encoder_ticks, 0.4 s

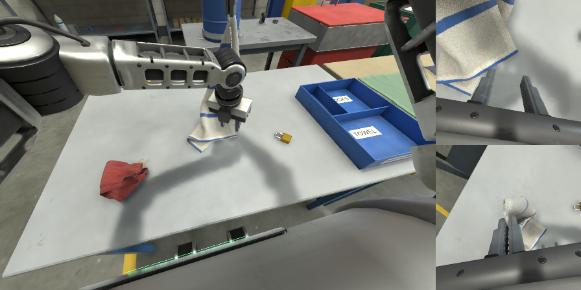R joints 118 11 -110 41 -77 92 -111, 626 -183 348, 27 -17 -95, -68 -73 -7, 4. L joints 94 -7 -103 77 89 -69 45, 431 -141 99, 15 -14 -98, -64 -76 1, 41. Torso joints 409. Base. Head -14 54. Camera 111 -18 453, 57 -14 -81, -24 -97 0
3394,2176,792,2511,1172,3097,788,4,3120,1967,878,2919,3064,1264,2556,41,409,0,0,2048,1888,2662

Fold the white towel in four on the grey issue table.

3394,2177,792,2512,1171,3097,787,0,3120,1967,878,2919,3063,1264,2556,41,409,0,0,2048,1888,2662
